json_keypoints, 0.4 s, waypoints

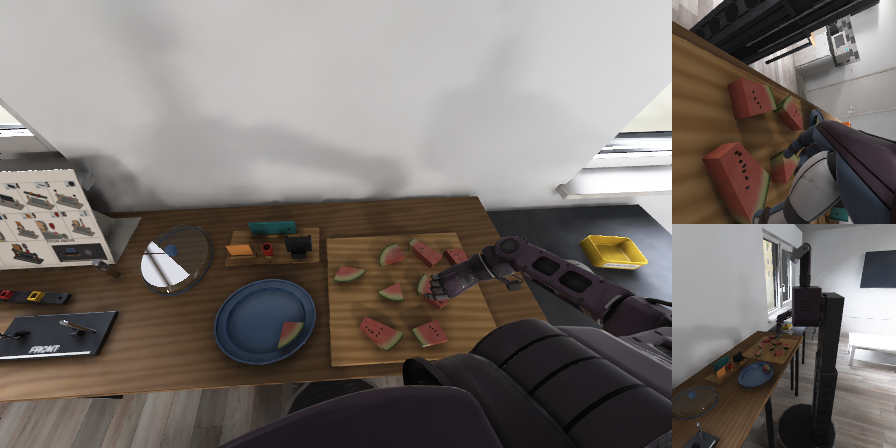R 279 -360 81, 42 17 -89, -36 93 1, 41, tips 13 2 104, 12 76 105, 5 36 62, -8 34 55, -18 33 50. Base. Head -18 53. Camera 119 -27 699, 57 -18 -80, -31 -95 0
{"arm": {"points": [228.5, -379.8, 187.8, 290.2, -388.1, 80.8, 268.1, -331.1, 81.1], "thumb": [12.8, 2.5, 104.3], "index": [12.3, 76.0, 105.2], "middle": [5.2, 36.4, 62.2], "ring": [-8.4, 33.9, 55.3], "little": [-18.1, 33.0, 49.8]}, "base": [0.0, 0.0, 0.000], "head": [-0.316, 0.924]}

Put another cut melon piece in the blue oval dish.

{"arm": {"points": [228.4, -378.6, 159.3, 290.7, -387.0, 52.7, 268.7, -330.4, 52.6], "thumb": [12.8, 2.6, 104.3], "index": [13.1, 75.8, 105.2], "middle": [5.2, 36.4, 61.5], "little": [-17.8, 33.0, 49.0]}, "base": [-0.1, -0.1, 0.000]}
